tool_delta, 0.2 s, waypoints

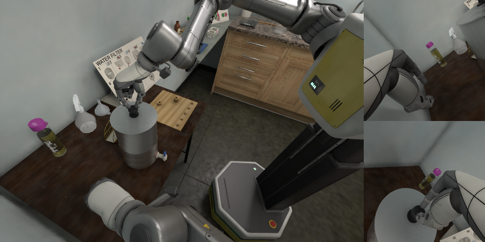R -135 389 421, 1 100 1, -98 1 -19, 4, tips 16 36 134, 17 65 136, 7 47 80, -11 44 71. L -157 487 151, -32 93 19, 80 38 -46, 16, tips 15 -28 134, 16 -74 135, 7 -46 80, -11 -44 71. Base. Camera 710, 6 73 68, 100 -9 0

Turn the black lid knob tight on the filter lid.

R499501500499501452500t500499500i500501500m500500500r500500500 L500500500500500500501t500501500i500500500m500500500r500501499 B500500500
